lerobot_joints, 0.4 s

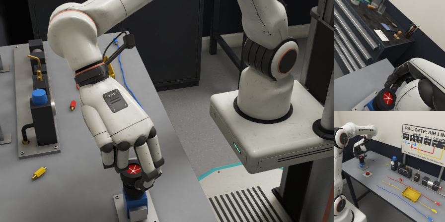R joints -20 21 85 9 94 -129, 523 310 128, -1 -2 -100, -37 93 -1, 58, tips 21 27 177, 34 106 178, 9 106 178, -14 59 81, -31 59 73. Torso joints 361. Camera 677 1017 786, -25 -77 -59, -95 30 0
{"j1.pos": -20.3, "j2.pos": 21.3, "j3.pos": 84.8, "j4.pos": 8.8, "j5.pos": 94.2, "j6.pos": -128.6, "grip.pos": 43, "thumb_x.pos": 20.6, "thumb_y.pos": 27.1, "thumb_z.pos": 176.5, "index_x.pos": 33.5, "index_y.pos": 106.4, "index_z.pos": 178.4, "middle_x.pos": 9.0, "middle_y.pos": 106.4, "middle_z.pos": 178.2, "ring_x.pos": -13.8, "ring_y.pos": 58.9, "ring_z.pos": 81.2, "little_x.pos": -31.3, "little_y.pos": 58.8, "little_z.pos": 73.2, "t1.pos": 361.2}

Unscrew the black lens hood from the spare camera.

{"j1.pos": -21.8, "j2.pos": 6.1, "j3.pos": 104.5, "j4.pos": 21.5, "j5.pos": 58.3, "j6.pos": -85.1, "grip.pos": 43, "thumb_x.pos": 20.5, "thumb_y.pos": 26.0, "thumb_z.pos": 176.5, "index_x.pos": 33.4, "index_y.pos": 106.0, "index_z.pos": 178.4, "middle_x.pos": 9.0, "middle_y.pos": 106.7, "middle_z.pos": 178.2, "ring_x.pos": -13.8, "ring_y.pos": 57.3, "ring_z.pos": 90.2, "little_x.pos": -29.6, "little_y.pos": 54.4, "little_z.pos": 82.1, "t1.pos": 361.2}
